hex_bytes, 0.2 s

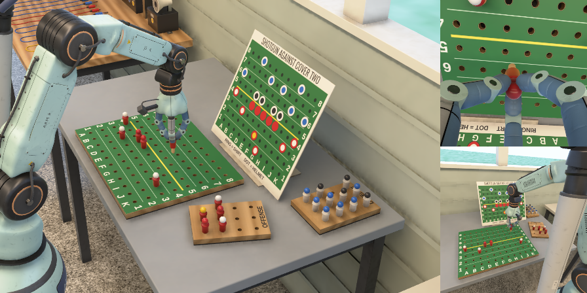R -128 956 1519, -1 100 2, -4 -2 100, 8, tips 0 -12 145, 10 6 145, -12 6 145. Base. Camera 1092, 0 55 84, 100 -1 0

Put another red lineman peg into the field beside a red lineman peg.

9869A98207F280A804D96800800800800800800800800800800800800
